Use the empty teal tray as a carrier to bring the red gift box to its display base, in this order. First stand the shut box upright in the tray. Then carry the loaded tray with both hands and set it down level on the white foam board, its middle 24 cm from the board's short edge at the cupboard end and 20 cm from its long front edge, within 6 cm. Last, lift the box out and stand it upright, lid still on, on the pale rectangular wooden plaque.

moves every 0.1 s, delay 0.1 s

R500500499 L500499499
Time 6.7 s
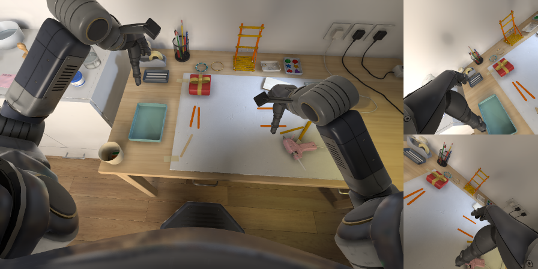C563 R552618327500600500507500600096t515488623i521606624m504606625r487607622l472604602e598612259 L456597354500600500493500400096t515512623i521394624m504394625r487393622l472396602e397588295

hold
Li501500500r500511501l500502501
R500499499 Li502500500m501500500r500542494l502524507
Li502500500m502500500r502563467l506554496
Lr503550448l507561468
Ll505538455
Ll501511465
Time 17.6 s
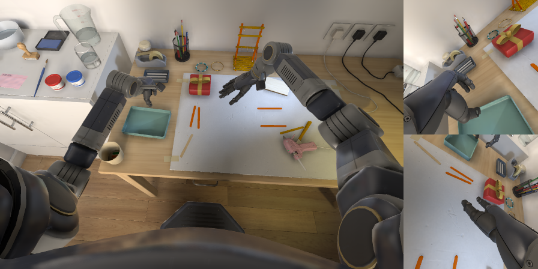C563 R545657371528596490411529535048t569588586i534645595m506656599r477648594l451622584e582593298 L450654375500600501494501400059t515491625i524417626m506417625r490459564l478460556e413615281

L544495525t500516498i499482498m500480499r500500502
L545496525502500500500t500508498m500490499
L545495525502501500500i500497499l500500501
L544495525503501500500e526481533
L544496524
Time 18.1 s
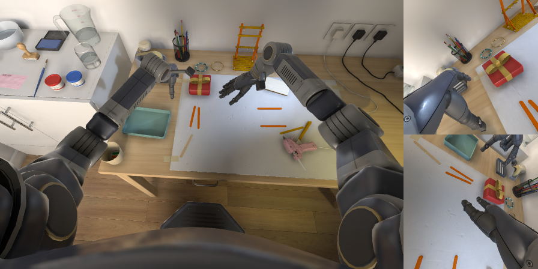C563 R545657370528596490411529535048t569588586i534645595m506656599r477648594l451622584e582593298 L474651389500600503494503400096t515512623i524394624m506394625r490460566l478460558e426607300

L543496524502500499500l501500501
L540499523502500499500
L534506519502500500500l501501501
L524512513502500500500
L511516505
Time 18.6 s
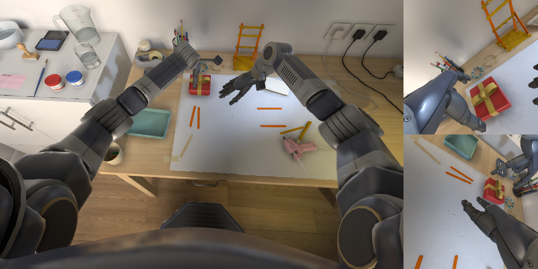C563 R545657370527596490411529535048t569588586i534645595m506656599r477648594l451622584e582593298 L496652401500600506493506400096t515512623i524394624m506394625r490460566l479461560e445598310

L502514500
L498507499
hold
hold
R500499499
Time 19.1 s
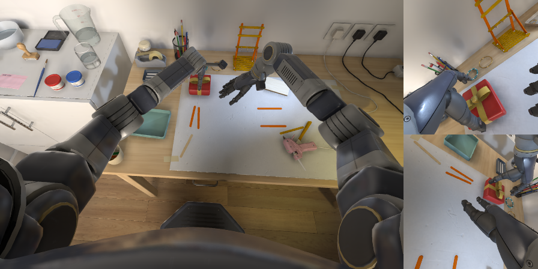C563 R545657370527596490411529535048t569588586i534645595m506656599r477648594l451622584e582593298 L497657402500600507494507400096t515512623i524394624m506394625r490460566l479461560e447598310

hold
hold
L499499498
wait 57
L499507498
L498514498
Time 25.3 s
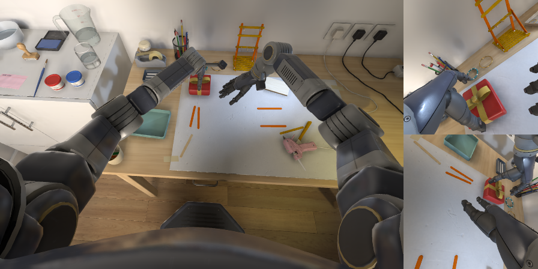C563 R545657370527596490411529535048t569588586i534645595m506656599r477648594l451622584e582593298 L497657402500600507494507400096t515512623i524394624m506394625r490460566l479461560e447599310

L499516498
L500514499
L500513499
L499511499
L499506498
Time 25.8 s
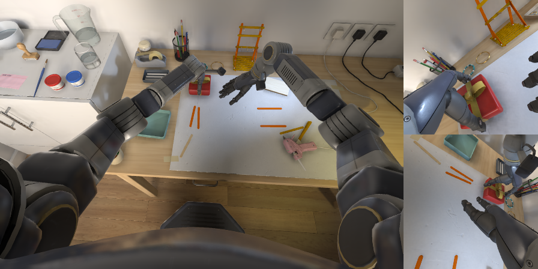C563 R545657370527596490411529535048t569588586i534645595m506656599r477648594l451622584e582593298 L497666402500600507494507400096t515512623i524394624m506394625r490460566l479461560e450599309

hold
hold
Lt500494502i500505502m500504501
Li500507502
Lt500493502i500507502
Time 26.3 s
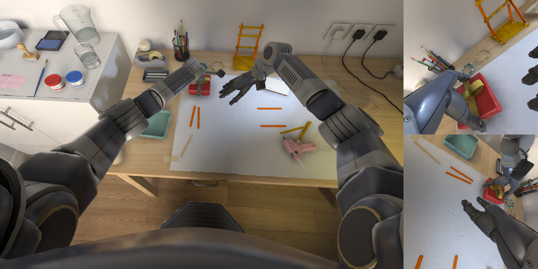C563 R545657371527596490411529535048t569588586i534645595m506656599r477648594l451622584e582593298 L497667402500600507494507400096t515512623i524394624m506397626r490460566l479461560e450600309

L500500496500503500500t501491502i500503501m500501500
L501500492500506500500t501486503i500503501m500504500r500500498l500500499
L501501488500507500500t500487503i499505502m500505500r500500497l500500497
L501500487500508500500m500506500e486506495
L501500486500509500500t500492501i500506502m500505500r500500497l501500497e486505496
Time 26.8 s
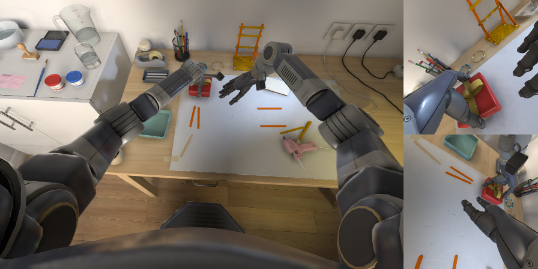C563 R545657370527596490411529535048t569588586i534645595m506656599r477648594l451622584e582593298 L498667398501600507483507402096t515508624i524392624m506396625r490460564l479461557e445602307

L501501486500510500500t500491502i500509503m500507501r500500497
L501501486500510500500t500487502i500511503m500509501r500500497l501499498
L501500487500509500500t500488503i500508503m500508501r500500497l500500498
L501500488500508500500i500509503r500500497l500500498
L501500490500506500500t500492502i500504502m500504501
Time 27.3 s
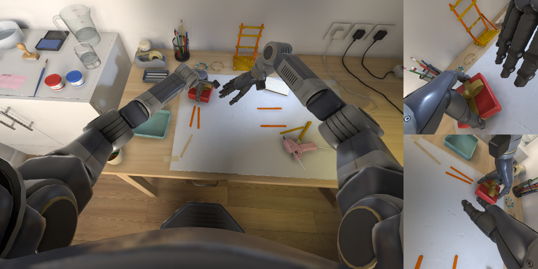C563 R545657371527596490411529535048t569588586i534645595m506656599r477648594l451622584e582593298 L499667392502600507467507406096t514509624i524393624m506397626r491460559l479461554e438606304

L500501493500504500500t500496501i500502501m500502500r500500501l500500501
Lt500499500i500501500m500499500
Lt500501500i500499500m500498500
Lt501502500i500499500m500498500
hold
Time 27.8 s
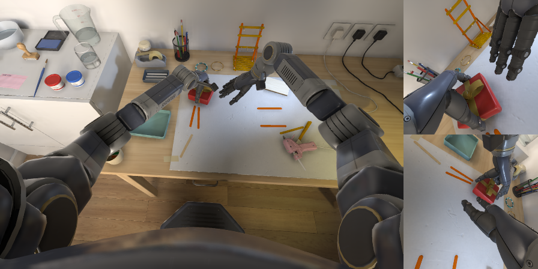C563 R545657371527596490411529535048t569588586i534645595m506656599r477648594l451622584e582593298 L499667390503600507464507407096t514512623i524392623m506395626r491460560l479461555e437607303

Lt501500500i500499500
hold
L500498500t500497501
L500491500
L499481499t500496502i499503502m500504500r499500506l500500505
L496472500500499499500m500511500
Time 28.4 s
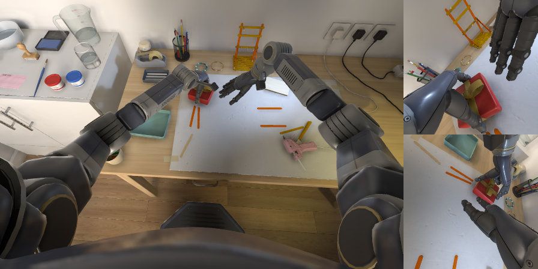C563 R545657370527596490411529535048t569588586i534645595m506656599r477648594l451622584e582593298 L499665390502600506464507407096t515512623i524392623m506394626r491460561l479461555e436606303

L492470502498498497500m500511500
L482482506496497494500m500511500
L473496509494496491500m500511500
L468504511493496489500t500493502i500508502m500501500r500500499
L469505511494496489500t500483503i500513503m500502500r500500497l500500498
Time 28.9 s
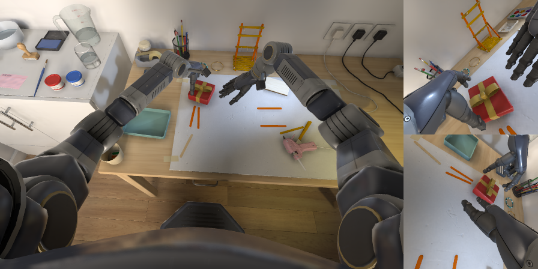C563 R545657371527596490411529535048t569588586i534645595m506656599r477648594l451622584e582593298 L490656394513599500469504405091t515510624i523395624m506412626r490460566l478461560e431605303

L475505509495496491500t500492500i500511501m500504500r501500500l501500500
L481503506496497494500t500493499i500510500m500505500r500500501e497494504
L490501502498499497500t500497498i501508499m500504500e498495504
Lt500495500i501499500m500501500
Lt500493500i500502500m500505499r500500499l500500499
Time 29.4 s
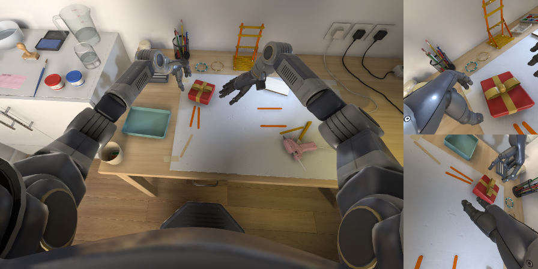C563 R545657370527596490411529535048t569588586i534645595m506656599r477648594l451622584e582593298 L481658397525597493474500404066t515495625i524412626m506415626r490460566l479461560e429603304

Lt500498500i500503500m500503500r501500500l499500500
Lt500498500i500503500m500502500r500499500l500500501
Lt500497500i500504500r500500501l500500501
Li500504500
hold
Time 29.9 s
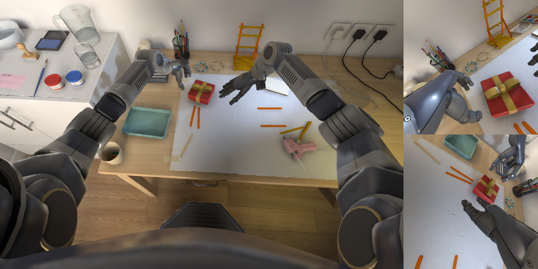C563 R545657370527596490411529535048t569588586i534645595m506656599r477648594l451622584e582593298 L481658397525597493474500403058t515490625i524415626m506418625r490460566l479461560e429603304

Lt500497500i500501500m500502500r500500499l500500499
Lt500490499i500503500m500505499r500500497l501500497
Lt500500499i500501500m500499500r500500499l501500500
Lt500503500m500498500r500500501
Ll500500501
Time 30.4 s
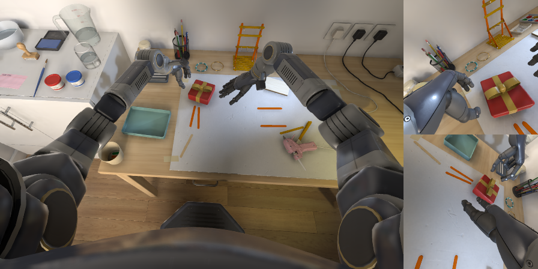C563 R545657370527596490411529535048t569588586i534645595m506656599r477648594l451622584e582593298 L481658397525597493474500403050t515484624i524419626m506420625r490460565l479461559e429603304

hold
R500500499 L500500499
R497505499500500502500 L501502499
R494512500501500504500e495502501 L503504499
R492519501502500505500 L504507498
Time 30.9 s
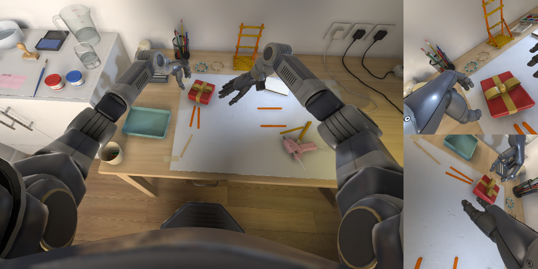C563 R543660371525596490410527535048t569588586i534645595m506656599r477648594l451622584e581594298 L481659398525597493474500403054t515488625i524419626m506419625r490460566l479461559e430603304

R491524502502500505500 L505509498
R492523502501500504500 L504513498
R494519501 L502516498
R496515500 L502516498
R496512499 L501513498
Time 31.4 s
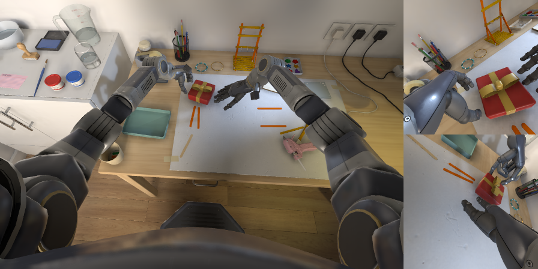C563 R540672372519598491409521535048t569588586i534645595m506656599r477648594l451622584e575597298 L483667397525597493474500404054t515488625i524419626m506419625r490460566l479461559e433604304

R498506499 L500507498
Rm500501498
R500501498500501500500 L500499499
Rm499501498
R500500498500500499500
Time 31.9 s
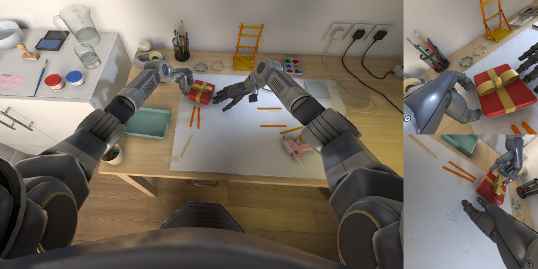C563 R539673373518598492409520536048t569588586i534645595m506656599r477648594l451622584e574598298 L483669397525597493474500403054t515488625i524419626m506419625r490460566l479461559e434605304

hold
Rm499502497
R500500499m499502496
R497500500500500500500 L503499497
R493500502501500502500m499502496 L506499496
R494501501501500502500m500502495 L506499496
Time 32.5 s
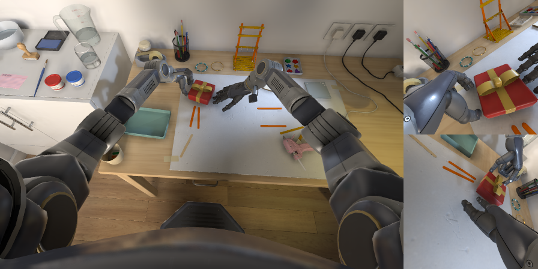C563 R538673373517598493409519536048t569588586i534645595m505656599r477648594l451622584e573598298 L484669397525597493474500403054t515488625i524419626m506419625r490460566l479461559e434605304

R496501500500500501500m500503494 L504499498
R496501499500500501500m500503493 L502499498
R496501500501500502500m501504491 L502499498
R496501500m501505490 L503499497
R496500500501500501500m501506489 L505499497
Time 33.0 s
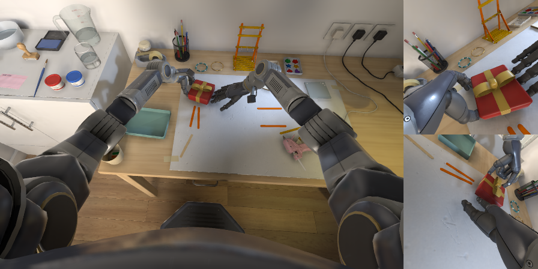C563 R536675374513599494408515537048t569588586i534645595m505656598r477648594l451623584e572599299 L485669396524597494474500403054t513488624i523418626m506419625r490460566l479461559e434605304

R496496500m500504493 L504496497t503501500
R496491499m500505493 L504492497t504501500i502500499
R497486500m500505494 L504488497t505501500
R497484500 L503487497
R497488499m500506494 L503490497t505501500
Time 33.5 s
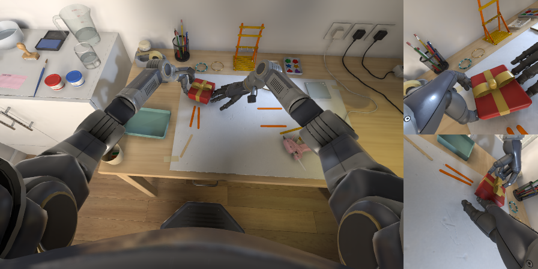C563 R536672374513599495408514537047t569588586i534645595m506654599r477648594l451623583e574599298 L485666396524597494474500403055t513488624i523418625m506419625r490460566l479461559e433605303

L503496497499501499500t505501500
Li501499501
R497497500m501507491 Lt505500500
Rm501508489
Rm501509487
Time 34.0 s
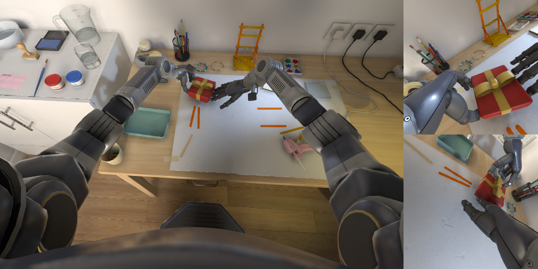C563 R536671374514599494408515537047t569588586i534645595m505654601r477648594l451623583e574599298 L485664396525597493474500404055t515488624i524418625m506419625r490460566l479461559e433604304

hold
R496490499m501509486 L502493496500500500500t505501501
R493480497m501509486 L499484494
R484479492501498501500m502509486e506496500 L490483487500499500500i502500500e483503492
R473485486500496501500m501508488 L479488479500498499500
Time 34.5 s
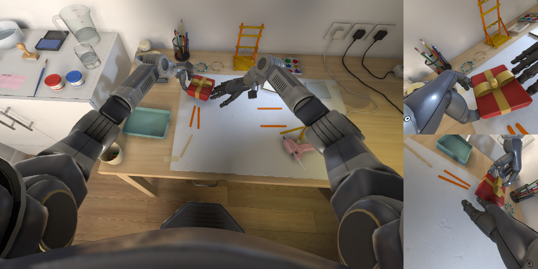C563 R533666372514599494408515536048t569588586i534645595m506655599r477648594l451623583e577598297 L482659394524597494475500403055t515488625i523418625m506418625r490460566l479461559e428605302

R465491482500496501500m501508489 L471494474500497499500
R462495480501496501500 L468499472499497499500
R461496480501496502500 L467500471499497499500
R461496480500496502500m501508487 L467500471499497500500i501499500
R461497479500495501500e491502502 L467501470499497500500e486514468
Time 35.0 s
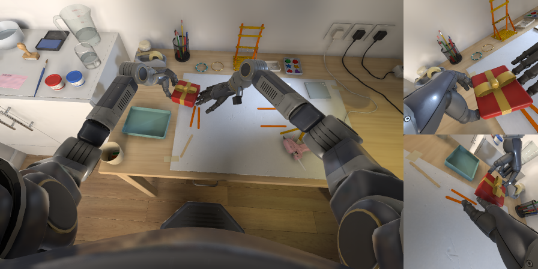C563 R516664363514599495406515530048t569588586i534645595m506655600r477648594l451623583e575601295 L463658382525597496481500402055t515488625i524418625m506418625r490460566l479461559e417615285

R461497479501495501500m501509486e491501503 L468501470499497500500t505501500
R461496479501496502500m501509485 L468501471499497499500
R461496479501496502500 L467500471499497499500
R461497479500495501500 L468500471500498500500
R461497479500495501500m501509485 L469501471500498500500
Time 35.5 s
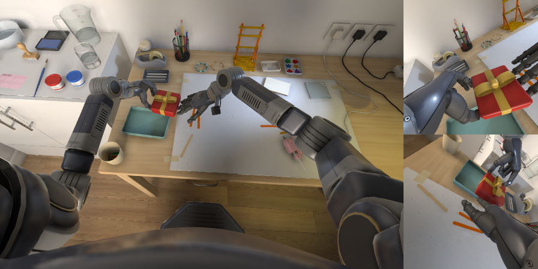C563 R497664353515599496404515524048t569588586i534645595m506656599r477648594l451623583e569603297 L443657368525597498488501401055t515488625i524418625m506418625r490460566l479461559e414621267

R462496479501496502500m501509485 L470501472499497499500
R464496481501496502500 L472501474499497499500
R470499484m501509484e485498505 L478503478499498499500t506501499
R476502487501497502500 L485506483499499499500
R484502492m501509484 L494505489t506501500e501501492
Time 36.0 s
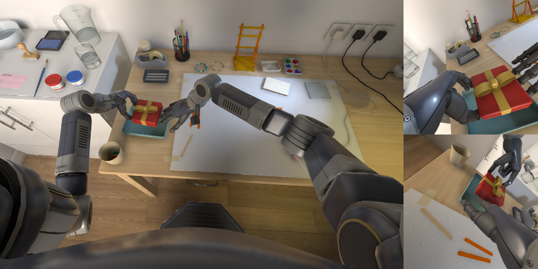C563 R482665344515599497403515518048t569588586i534645595m506657598r477648594l451623583e562603299 L427659356526597499494500400055t514488624i524418625m506418625r490460566l479461559e418625255

L502503494
Rm501510483
hold
Lt507501500
R496502499m500510483 L506507498
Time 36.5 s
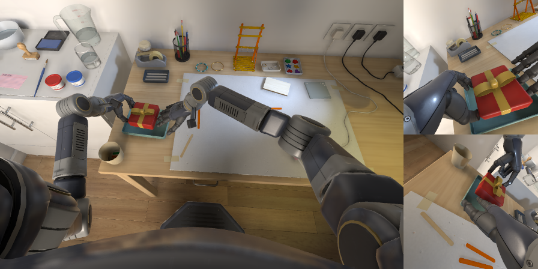C563 R480666343515599497403515518048t569588586i534645595m506657598r477648594l451623583e561603298 L426659355525597499494500400055t514488624i523418625m506418625r490460566l479461559e417625254

R496511499 L506515498
R497516498 L507519498t507500501
R497515499 L507519498
R496510499 L507515498
R496506499 L507511498
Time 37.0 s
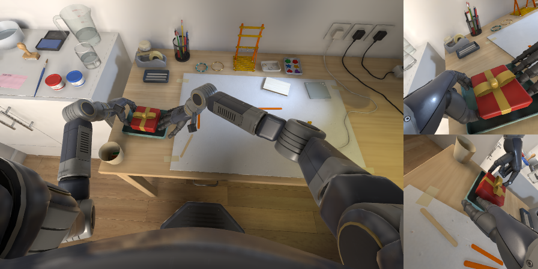C563 R480674343515599497403515518049t569588586i534645595m505657597r477648594l451623583e559606297 L425668355526597498494500400055t515488625i524418625m506418625r490460566l479461559e419626254

R496502499 L505507498
R496500499500499500500 L503504498t507501500
R497499499500499499500m501508485 L502502499
R499498498500500498500m501508487l500501498 L501502499
R500496498499500497500m501507489l500502498 L501501499t506501500
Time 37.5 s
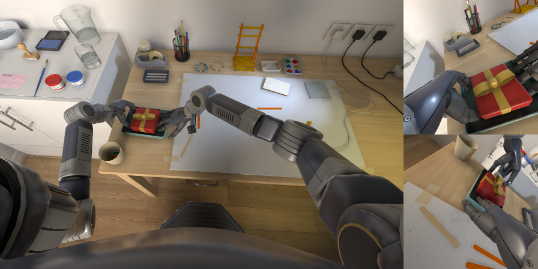C563 R480676344516599497403516518050t569588586i534645595m505660592r477648594l451623582e558606297 L424670356526597498493500400055t516488625i524418625m506418625r490460566l479461559e419626254

R502494498499499496500m501505492l499502497 L501499499500500500500
R502494498499499495500m501504494 Lt504500500
R502493498500499495500m501502497l500499501 L502499499t503500500
R503493499500500496500m501501499 L501498499
R504493498499500496500m501500501 Lt501499500i499500500
